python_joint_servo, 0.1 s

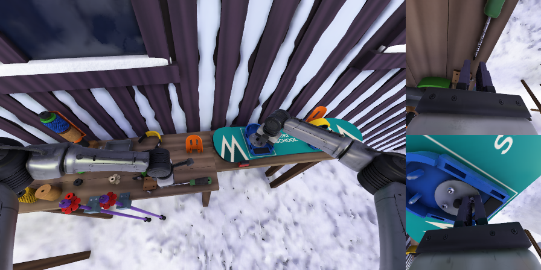R joints 75 51 -90 85 80 -77 -95, 570 -353 64, 1 -1 -100, -76 -65 0, 9. L joints 96 30 -121 116 82 -63 2, 427 115 73, 0 0 -100, -100 -10 0, 16. Torso joints 304. Base. Head -6 55. Camera 232 -8 663, 57 -6 -82, -11 -99 0
right.servo_j([1.304, 0.892, -1.573, 1.483, 1.399, -1.345, -1.661])
right.gripper.move(0.009)
left.servo_j([1.671, 0.526, -2.110, 2.020, 1.430, -1.095, 0.031])
left.gripper.move(0.016)
torso.move(0.304)
base.move(0.000, 0.000, 0.000)
head.move(-0.107, 0.960)

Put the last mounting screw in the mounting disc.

right.servo_j([1.309, 0.894, -1.570, 1.489, 1.402, -1.352, -1.659])
right.gripper.move(0.000)
left.servo_j([1.661, 0.522, -2.117, 2.031, 1.408, -1.085, -0.022])
